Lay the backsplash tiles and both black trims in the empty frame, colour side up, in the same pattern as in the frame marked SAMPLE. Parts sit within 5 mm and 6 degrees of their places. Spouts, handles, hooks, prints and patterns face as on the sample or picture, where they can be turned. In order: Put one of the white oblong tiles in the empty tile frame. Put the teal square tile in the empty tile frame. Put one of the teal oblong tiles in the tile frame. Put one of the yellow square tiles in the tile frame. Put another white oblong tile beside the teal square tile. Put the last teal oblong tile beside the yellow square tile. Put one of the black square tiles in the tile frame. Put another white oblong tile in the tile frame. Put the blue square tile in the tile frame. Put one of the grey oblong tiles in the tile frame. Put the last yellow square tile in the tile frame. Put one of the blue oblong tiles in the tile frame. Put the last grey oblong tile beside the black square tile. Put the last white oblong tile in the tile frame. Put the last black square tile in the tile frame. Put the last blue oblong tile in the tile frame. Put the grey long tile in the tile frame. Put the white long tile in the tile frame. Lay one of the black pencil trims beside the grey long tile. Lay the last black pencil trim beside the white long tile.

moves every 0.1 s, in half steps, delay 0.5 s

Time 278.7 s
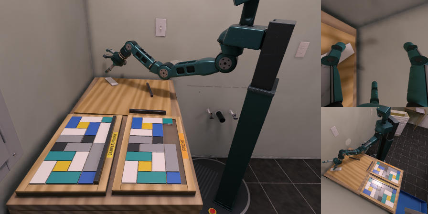C529 R424603587450542576543436564148t500416653i573542653m427542653e515595530

R496504499527478478500t500505500i490494500m510494500
R497508497525478476500t500506500i490494500m510494500
R499508498523478475500t500507500i490494500m510494500
R499510496521476475500t500508500i490494500m510494500
R502510494518476472500t500509500i490494500m510494500
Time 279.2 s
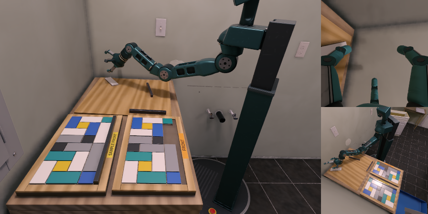C529 R422603587442532575529422555122t500430652i560534653m440534653e516598529

R502514494517478469500t500509500i496498500m504498500
R502514494517478469500t500509500i496497500m504497500
R502514492514476471500t500509500i497498500m503498500
R504514493512476470500t500501500i498499500m502499500
R506514493510476470500t500507499i488493498m512493498
